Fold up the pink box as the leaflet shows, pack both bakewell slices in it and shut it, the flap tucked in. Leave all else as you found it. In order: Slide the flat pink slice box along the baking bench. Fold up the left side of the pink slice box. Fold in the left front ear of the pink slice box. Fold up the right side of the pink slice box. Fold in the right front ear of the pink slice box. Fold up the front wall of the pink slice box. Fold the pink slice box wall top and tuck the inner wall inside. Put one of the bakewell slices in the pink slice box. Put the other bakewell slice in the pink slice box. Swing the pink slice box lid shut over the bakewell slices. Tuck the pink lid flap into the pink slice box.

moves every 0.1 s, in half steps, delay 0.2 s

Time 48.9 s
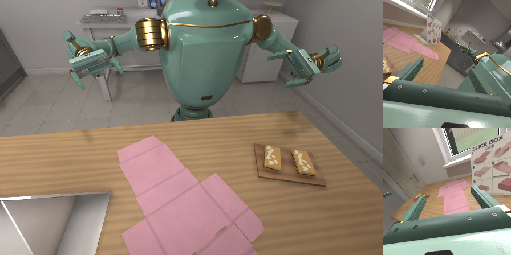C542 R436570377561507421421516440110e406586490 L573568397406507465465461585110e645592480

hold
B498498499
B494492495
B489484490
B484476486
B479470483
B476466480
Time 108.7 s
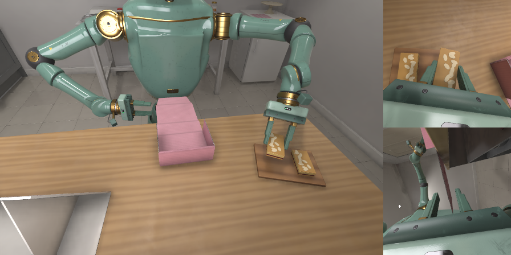C542 R460624415600500500500600500040e349583435 L565602347481578440405500530047e602546446

L402492516500482500500
L399498517500482500500e461472456
L399498517500482500500
L401498518500482500500
L399498517500480500500
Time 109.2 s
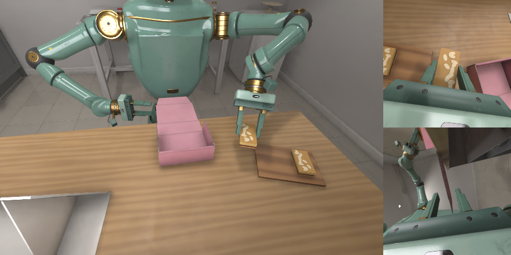C542 R460624415600500500500600500040e348583435 L540599351491578438401500515047e593539437

L401498515500480500500
L401498515500482500500
L401498518500482500500e412482447
L401498518500482500500e404482451
L399496517500482500500e397486456
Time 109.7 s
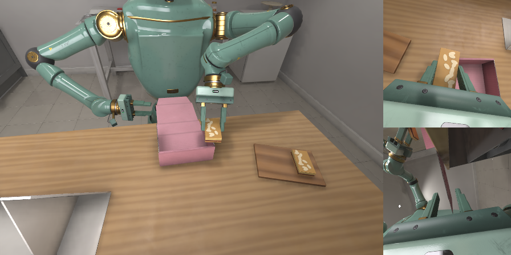C542 R460624415600500500500600500040e348583435 L516598354501578437400500499047e579535424

L402498516500482500500e398488464
L408496516500484500500
L430498513500488500500
L463498508500494500500
L488500503
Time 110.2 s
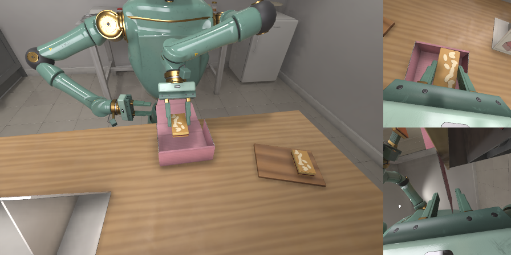C542 R460624415600500500500600500040e348583435 L491598358511578438402500483047e552532414

L499498502
hold
hold
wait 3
L502500501
hold
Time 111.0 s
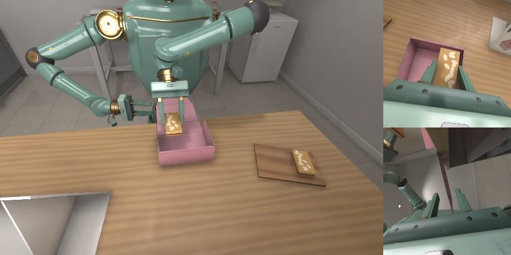C542 R460624415600500500500600500040e348583435 L488598359512578438402500481047e547532413

hold
L502504501500498500500
L503530497
L503556493
L502566494
L501564498
L500558503
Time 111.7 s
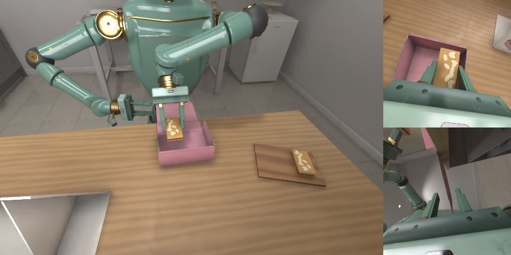C542 R460624415600500500500600500040e348583435 L489606358513578439402500480047e546538411

L500552503
L499540502
L499528502
L500514503
L502504501500500500514
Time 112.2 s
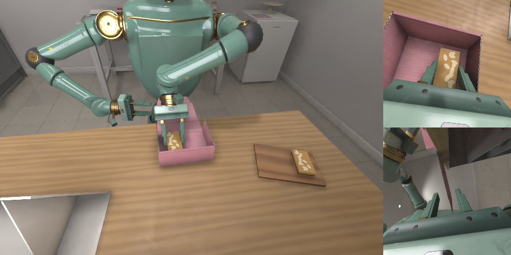C542 R460624415600500500500600500040e348583435 L488620358513578438402500480047e545546409

L502502501500500500510
L500500500
hold
L499490502
L500454503
